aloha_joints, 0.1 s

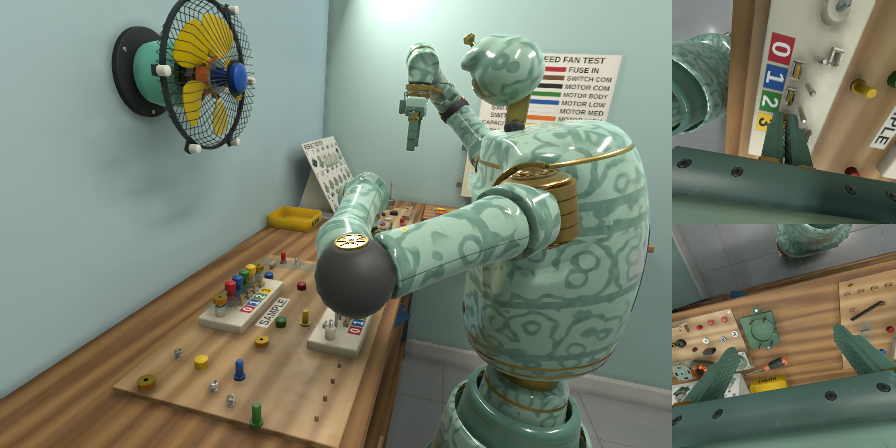R joints 148 60 -86 125 -101 141 -161, 332 -251 321, 0 0 -100, 0 100 0, 110. L joints 89 48 -80 136 121 -118 36, 380 172 51, 1 0 -100, 100 0 1, 4. Torso joints 212. Base. Camera 250 873 426, 23 -93 -30, -96 -26 6
[1.552, 0.846, -1.400, 2.366, 2.116, -2.063, 0.622, 0.04, 2.578, 1.051, -1.505, 2.179, -1.764, 2.463, -2.817, 1.00, 0.212, 0.000, 0.000, 0.000]

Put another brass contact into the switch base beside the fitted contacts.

[1.552, 0.846, -1.401, 2.371, 2.112, -2.063, 0.627, 0.15, 2.580, 1.051, -1.504, 2.179, -1.764, 2.465, -2.818, 1.00, 0.212, 0.000, 0.000, 0.000]
